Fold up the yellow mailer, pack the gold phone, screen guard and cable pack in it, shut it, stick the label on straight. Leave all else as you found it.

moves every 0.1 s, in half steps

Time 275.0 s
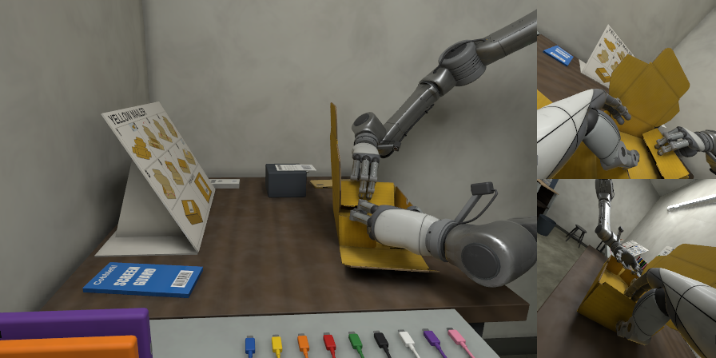C515 R564568467483592464478461411036t515527633i526578635m507579635r489545567e645485525 L559560416511518598599504488056t513485633i526413636m507413635r489457571e633508314

Rt498488501i500513501m499512500r500499503
Ri500511500m500510500r500499503
Rt499495501i500507500r500500502 Lm497500501
Rr500500502 Lt500502501
Rt500499500i500498500m501500500
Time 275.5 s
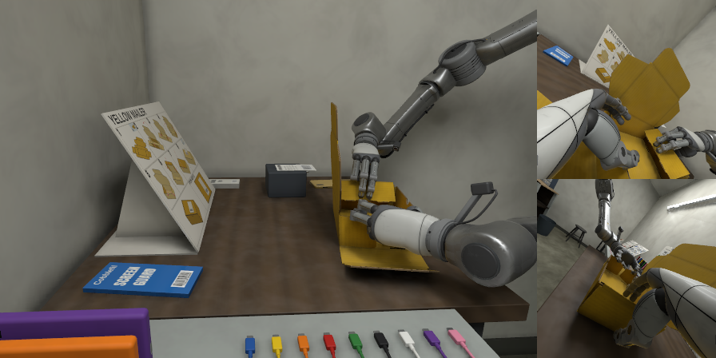C515 R564568467483592464478461411062t513515634i526593636m506593635r489544570e645485525 L559560416511518598599504488057t513486634i526413636m507412636r489457571e633508314

Ri500495500m501498500
Ri500495500m500497500 Lt500502500
Ri500495500m500496500r500500501
Ri500495500m500496500
Rm500496500 Lt500501500
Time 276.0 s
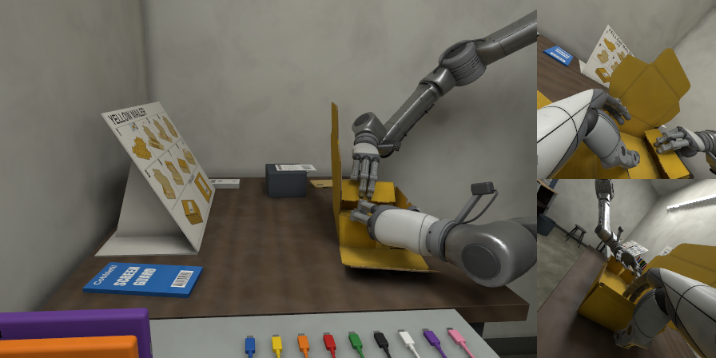C515 R564568467483592464478461411060t513514634i526590636m507591635r489544571e645485525 L559560416511518598599504488058t512487634i526413636m507412636r489457571e633508314

R501496496498504502500i500495500 Lm497500500
R498484490495512505500m500497500r500500501 Lm497500499
R497472486493518505500m500497500
R497468484493520505500m500499500
R497474486491522506500m500501500
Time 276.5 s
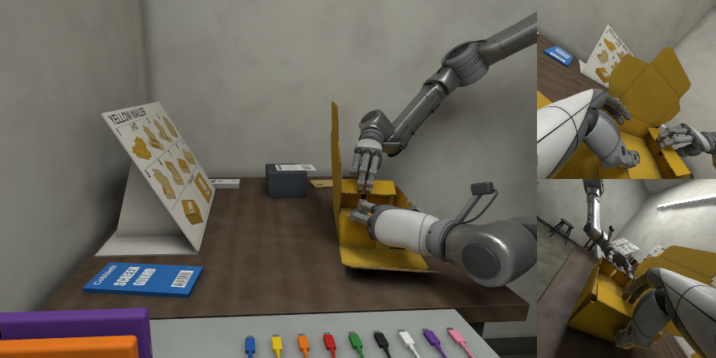C515 R563563465475590463469457415057t512513634i526585636m507586635r489543572e650485530 L559560416511518598599504488057t513486634i526413636m506413635r489457571e633508314

R501484494489526508500i499500499
R504492499490530510500i499501499r500500499 Lm498500500
R506494501490532510500 Lt500501499m498499500
R506496501492526510500t501504500i500501500
R502498502495514505500i500501501
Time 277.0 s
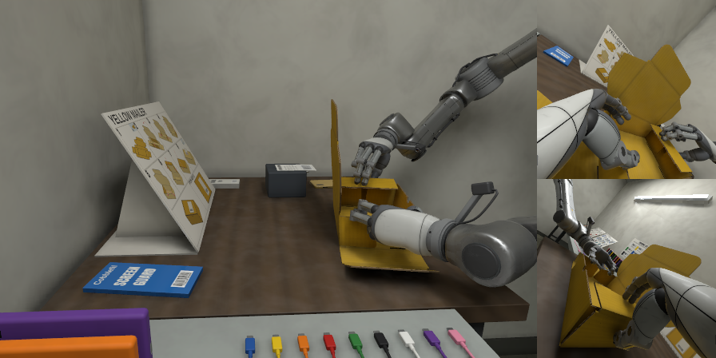C515 R563560465460584464452447430059t512512634i525587635m507588635r489543571e665497534 L559560416511518598599504489057t513486634i526413636m507412635r489457571e633508314

Rt501504500 Lt500501500m498500501
Rt501504500
Ri501500500
hold
R497500494504496499500t500501500i500497500m500497500
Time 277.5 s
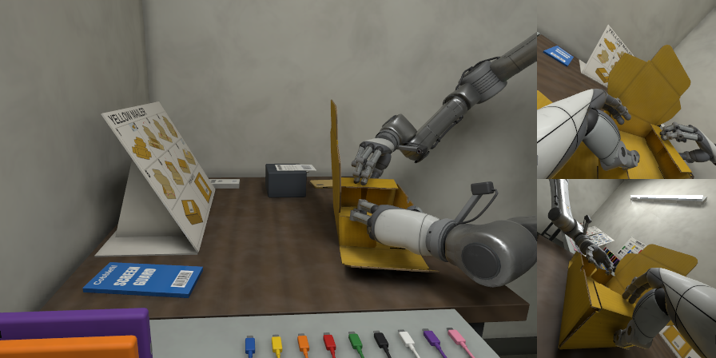C515 R563560465459583464451446431058t512513634i526588635m507588635r489543571e666498534 L559560416511518598599504489057t513486633i526413636m507412636r489457571e633508314

R488504490511486496500i500493500m500493500 Lt500501501
R486508490517478491500i500490500m500490500 Lm498501500
R492512491520476488500t500501500i500489500m500489500
R499514494522474486500i500489500m499500500 Lt500501500
R504514497522474486500i500489500m500503500
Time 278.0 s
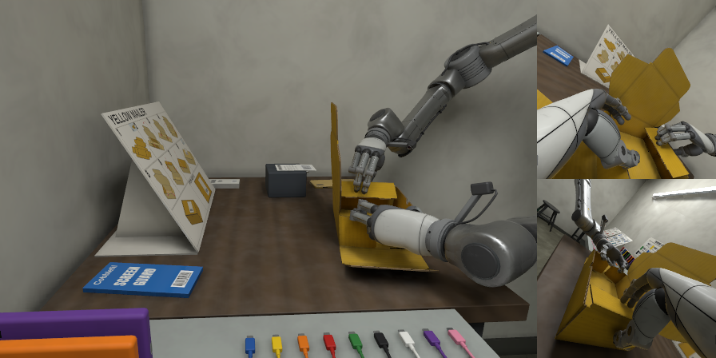C515 R561563463471591470462461416048t512512634i526575636m507577635r489543571e651485531 L559560416511518598599504489057t513486634i526413636m507412636r489457571e633508314

R504512501520474488500t500502500i500497500m500499500
R506512501518476489500t501510500i499499499m500493499r500500499
R505508503512484490500t501510499i499502499r500500498
R503504506503492495500t501510499i500498499m500494499r500500497
R503502508496496499500t500508499i500494499m500495499
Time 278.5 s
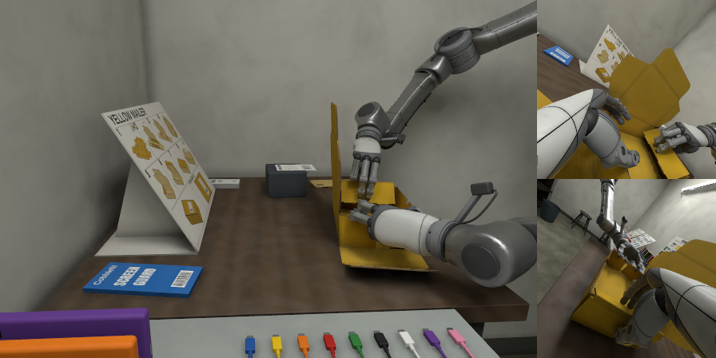C515 R563566464483596478475475407040t513517634i525573635m507574635r489543570e641476526 L559560416511518598599504488057t513486634i526413636m507412636r489457571e633508314

R503502508492498499500t500507499i500492499m500494499r500501498 Lm497500500
R503504508492500501500t499507499m500494499r500501498 Lm497500499
R503506508492500501500t499507499i499493499m500494499
R504506509492500501500t499506500
R504506509492500501500t498505499m500494498
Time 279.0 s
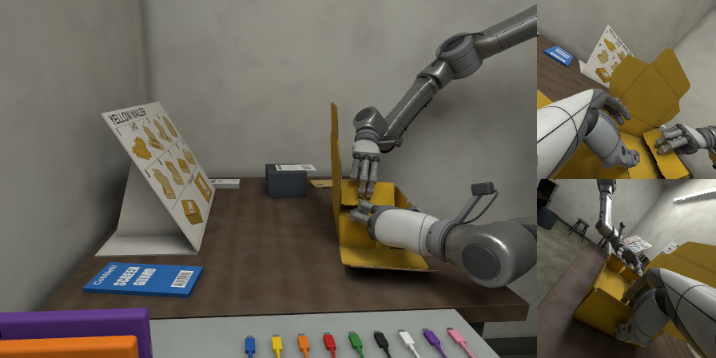C515 R563567465483594471477468408031t514523633i526569635m507571635r489544566e643480526 L559560416511518598599504488057t513486634i526413636m507413635r489457571e633508314

R504506511492498499500t498503500i499493498
R504506511492498501500t498505499i499492498m500492498 Lt500502499
R503504508494500501500t500507499r500500499
R501502506t500508499i499493499
Rt500508499i499492499m499493498 Lm497500501
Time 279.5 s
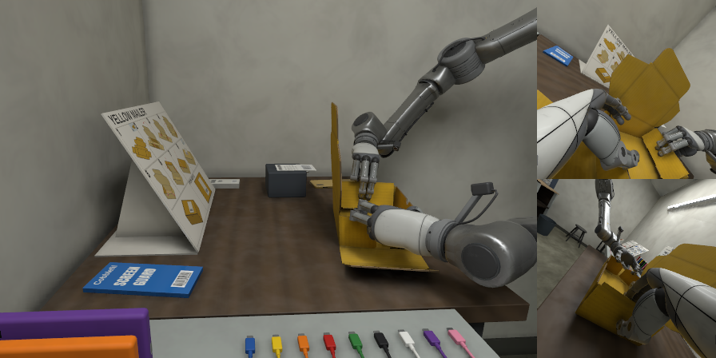C515 R564568467483592465478461411020t515530633i525565635m507567635r489544566e644483525 L559560416511518598599504488056t513485633i526413636m507413635r489457571e633508314

Rt500509499i499491498m499491498r500500499 Lr499500500
Rt500510498i499490497m499490497
Rt500512497i499489496m500489496 Lt499503501
Rt500513496m500489495r500501499 Lm498499500
Rt500514496i498489496m499488495
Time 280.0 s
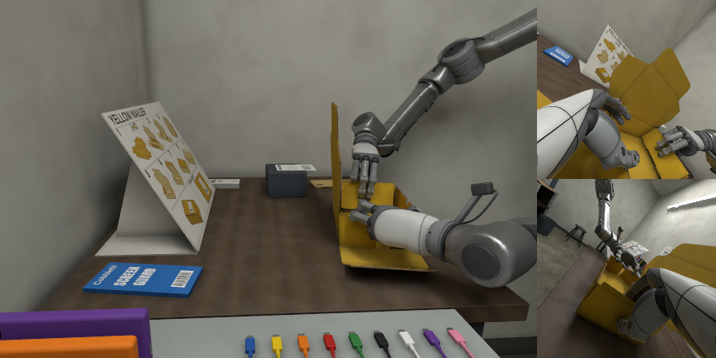C515 R563568467483592465478461410017t515531633i526563635m508565635r489545565e644483525 L559560416511518598599504488057t513486634i526413636m507413636r489457571e633508314

Rt500515496i498488496r500501498 Lr501500501
Rt501516496m499488495
Rt501517495m499487495
R503502506t501518494i497487495m499487494r500500499
R503510508506502499500t501519494
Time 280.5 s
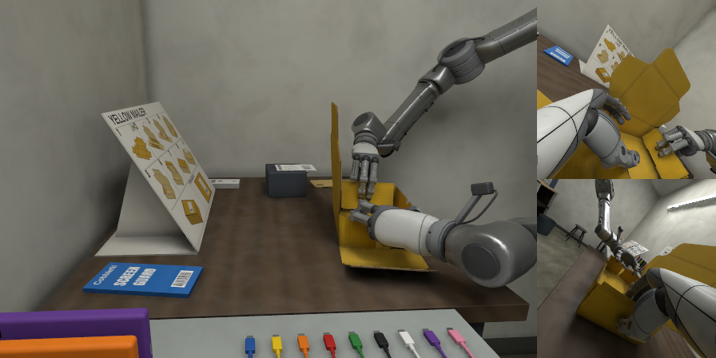C515 R563568467483592465478461410016t516531633i526562636m507565636r489546563e644483525 L559560416511518598599504488058t512486634i526413636m507412636r489457572e633508314

R504516509512502500500t501518494r500501498 Lm497500500r500499500
R503518508514502499500t500515495
R503520504514502497500t499511497
R502522502512502498500t499508498i498490496
R502526502510502498500t498507498m500490496 L502510498
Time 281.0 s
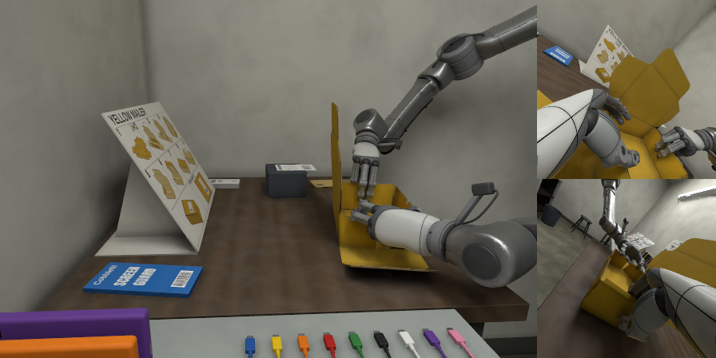C515 R564569468483595475477471407007t517537631i525558634m506561634r489547560e642480525 L559560416511518598599505488057t513486634i526413636m507412636r490456572e633507314

R502528502508502497500t500509498i498494498m500493497 Lt500502499r500501499
R502532502506502497500t500511497i498492498m500491497
Rt500511497
R502530502t500511497 Lr499500500
Rt500511497 Lm499501499
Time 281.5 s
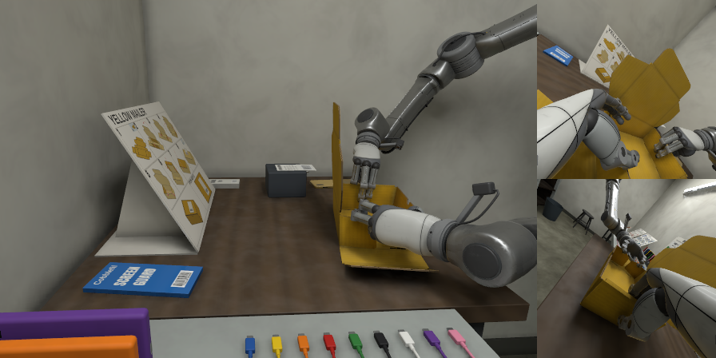C515 R563570468482596479476475406005t517537632i524557634m508559634r489547560e642480525 L559560416511517598599504488057t513486633i526413636m506412636r489457571e632507315

Rt500511497
Rt500511497 Lm499501499
Rt500511497 Lt499503500m499500500
R505530503501502494500t500512497 Lr501500500
R505528503t500512497 Lt499504501
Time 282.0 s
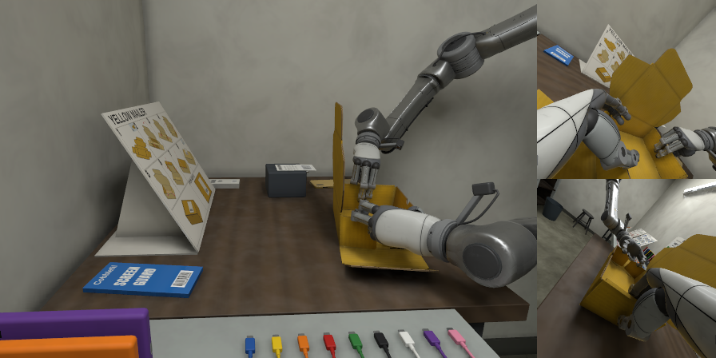C515 R563570468481596479476475406005t517537632i524556634m508559634r489547560e642480525 L559560416511517598599504488056t513485633i526413636m507413635r489457571e632507315

R503522504t500512497 L501510504
R502516502t500511497 L501506508m498499501r500500501
Rt500511496 L501494508t499504500m498498501
Rt500511496 L501478506
Rt500511496 L500462502
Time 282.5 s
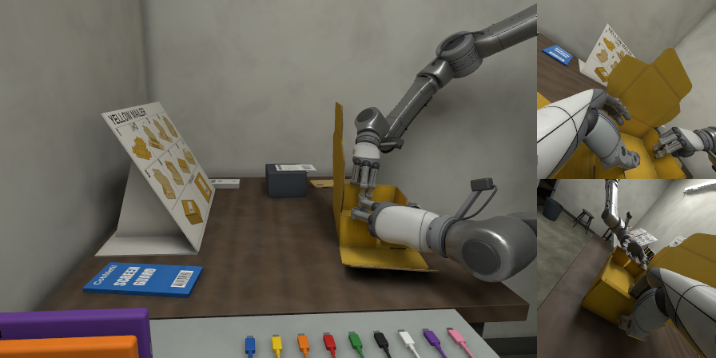C515 R563570468482596479476475406005t517537632i524556634m508559634r489547560e642479526 L559558417511518598599503489060t512489634i526413636m505412636r489457572e634508314

Rt500511497 L501456492498500500500t500498500m501500500
Rt500512497 L496466468484500501500m502500500
Rt500512497 L491478449470500502500t501497500
Rt500512497 L487486441466500502500
Rt500512496 L487488441464500503500
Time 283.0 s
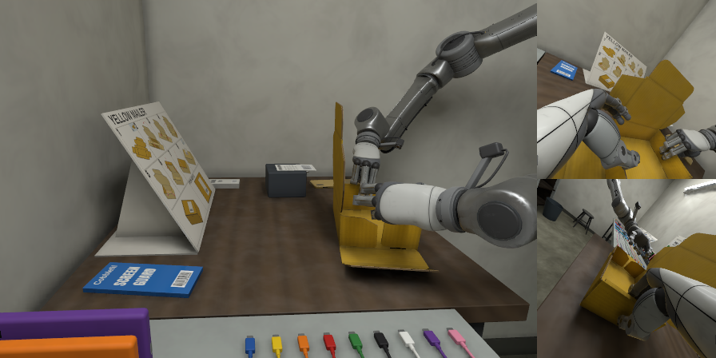C515 R563570468482596479476475406005t516537632i524556634m508559634r489547560e642479526 L558551409510532594599502489058t512487634i526413636m507412636r489457572e639505302

Rt500512496 L487488441462498503500
Rt500512496 L489488443464498505500
Rt500511496 L491490449464500505500
Rt500511496 L489492453464500503500
Rt500511497 L490496457462500503500
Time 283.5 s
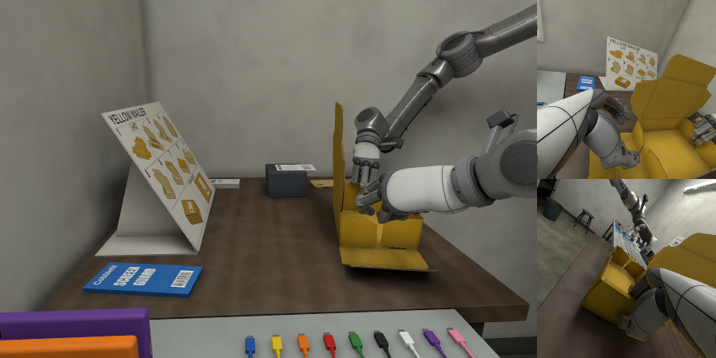C515 R563570468482596479476475406005t516537632i524556634m508559634r489547560e642479526 L555550391508565576599501489058t513486634i526413636m507412636r489457572e643502295

Rt500512497 L493500463462500505500
R505516503t500512497i499493497 L494504467464500505500
Rt500512496 L495506470464500503500
Rt500511496 L495508474462500503500
Rt500511496 L498508476462500505500
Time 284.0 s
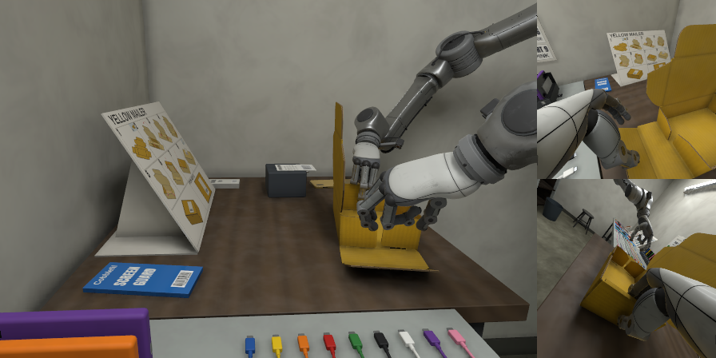C515 R563570468483596479476475406005t516537632i525556634m508559634r489547560e642479526 L553552380505587549599500489058t513486634i526413636m507412636r489457572e640497293

Rt500511496 L498510478464500505500
Rt500512497 L498512480462500505500
Rt500511497 L499514482462500503500e472488515
Rt500512497 L499516484462500503500
Rt500512496 L497516484462502505500
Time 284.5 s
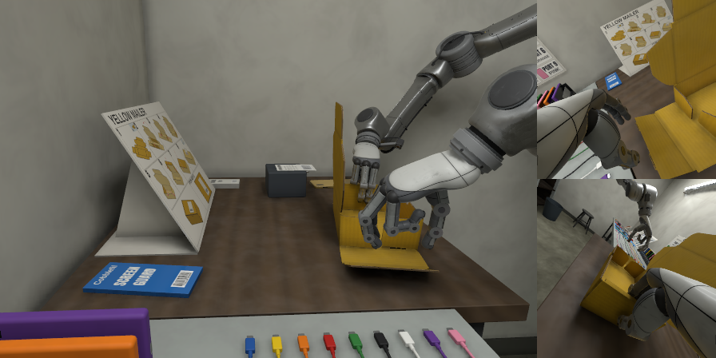C515 R563570468482596479476475406005t516537632i525556634m508559634r489547560e642479526 L552556373502599516599500490058t513486634i526413636m507412636r489457572e635495295

Rt500512496 L500516488466502504500
Rt500512496 L501508494480500502500
Rt500511496 L500502500
Rt500511496
Rt500511497
Rt500511497
